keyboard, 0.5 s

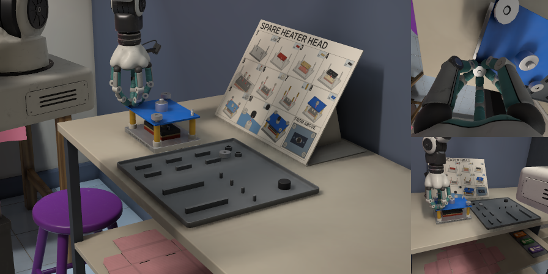R -190 551 1719, 0 100 0, -8 0 -100, 22, tips 0 -19 146, 18 -6 147, 11 15 147, -10 15 146, -18 -6 146. Base. Camera 645, 0 36 93, 100 -1 0

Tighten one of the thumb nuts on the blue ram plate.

> q40 z5 thumb 0 -9 2 index 11 -2 3 middle 8 9 4 ring -6 9 2 little -11 -2 4
